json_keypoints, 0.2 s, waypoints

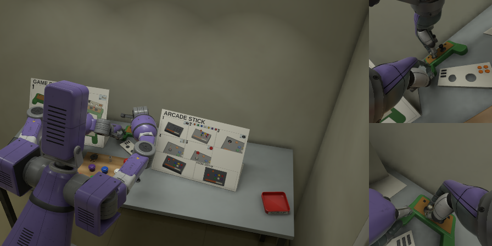R 706 92 42, -9 19 -98, 91 42 0, 2, tips 15 33 124, 16 57 125, 6 43 72, -10 40 63. L 595 121 25, 6 3 -100, -98 -21 -6, 0, tips 33 -78 94, 30 -114 120, 5 -41 64, -10 -38 59. Base. Camera -601 -822 1400, 70 33 -64, 46 -89 4
{"right": {"points": [716.6, 69.1, 159.1, 696.3, 86.9, 41.7, 716.4, 96.4, 41.7], "thumb": [15.2, 33.2, 123.6], "index": [15.9, 57.3, 125.3], "middle": [6.4, 43.5, 71.7], "ring": [-10.2, 40.2, 63.4]}, "left": {"points": [587.6, 117.5, 144.8, 584.9, 118.8, 24.4, 604.4, 122.9, 25.7], "thumb": [32.5, -77.9, 94.3], "index": [29.6, -113.6, 120.0], "middle": [5.2, -40.7, 64.3], "ring": [-9.8, -37.7, 58.7]}, "base": [0.0, 0.0, 0.000]}

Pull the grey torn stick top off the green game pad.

{"right": {"points": [718.8, 69.3, 165.0, 699.1, 88.3, 47.7, 717.2, 96.8, 47.7], "thumb": [16.1, 43.1, 121.3], "index": [17.8, 43.8, 120.4], "middle": [6.5, 43.6, 66.8], "ring": [-10.3, 41.4, 58.5]}, "left": {"points": [593.3, 117.2, 121.0, 577.3, 119.0, 1.7, 597.0, 122.5, 0.8], "thumb": [33.6, -78.7, 94.3], "index": [28.7, -78.2, 126.7], "middle": [5.2, -40.7, 64.2], "ring": [-9.8, -37.8, 59.5]}, "base": [-0.7, -0.4, 0.000]}
